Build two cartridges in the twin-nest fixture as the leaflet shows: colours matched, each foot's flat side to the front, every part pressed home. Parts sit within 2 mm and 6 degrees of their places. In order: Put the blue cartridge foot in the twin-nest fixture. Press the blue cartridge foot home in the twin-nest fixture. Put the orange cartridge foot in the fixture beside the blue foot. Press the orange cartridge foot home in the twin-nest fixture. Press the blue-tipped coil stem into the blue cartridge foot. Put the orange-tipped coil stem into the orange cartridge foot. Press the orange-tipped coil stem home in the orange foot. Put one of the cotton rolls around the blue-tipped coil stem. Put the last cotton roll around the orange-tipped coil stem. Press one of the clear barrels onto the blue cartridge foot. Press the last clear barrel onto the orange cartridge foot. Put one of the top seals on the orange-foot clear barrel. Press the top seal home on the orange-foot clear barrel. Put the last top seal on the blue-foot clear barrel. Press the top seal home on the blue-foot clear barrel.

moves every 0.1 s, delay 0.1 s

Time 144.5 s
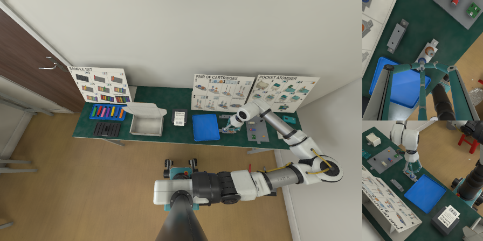C569 R586718317500600500500500400014t500485699i510506699m488506699e640636247

Ri501501500m499501500
R499496499t500498500i502501500m499501500
R499494500t500498500i502502500m498501500
R498492500t500496500i504502500m497502500
R498491501t500498500i505503500m496503500
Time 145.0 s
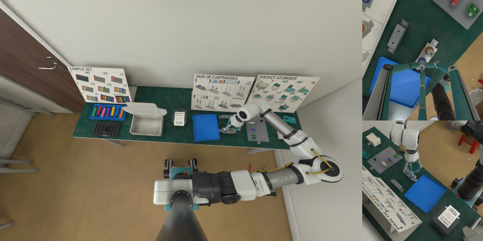C569 R586717317500600500500500400019t500482699i513507700m486508700e640636247

hold
R499496500m498501500
Rt500499501
hold
Rt500499500
Rt500504500i497498500m503498500
Rt500506500i495497500m505497500
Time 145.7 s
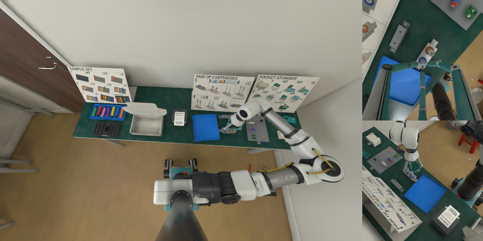C569 R585715317500600500500500400029t500479700i518510700m482510700e640635247

R499500499i495497500m505497500
Rt500506500i495497500m505497500
R499500499t500506500i495497500m505497500
Rt500506500i495497500m505497500
R499500499t500506500i495497500m505497500
